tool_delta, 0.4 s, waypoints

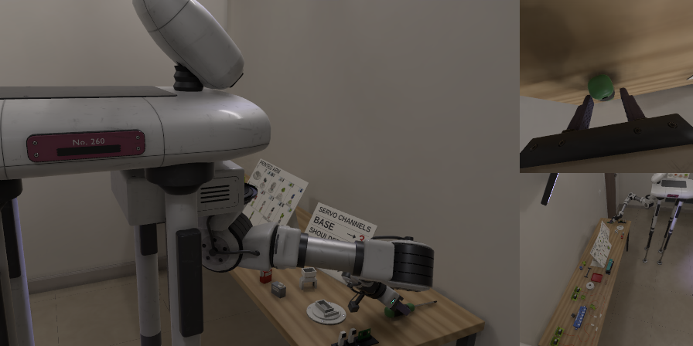R 432 712 1148, 69 65 33, -43 0 90, 48. Base. Camera 741, 1 27 96, 100 -3 0

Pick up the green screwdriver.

R509500510500500500500 B500500500
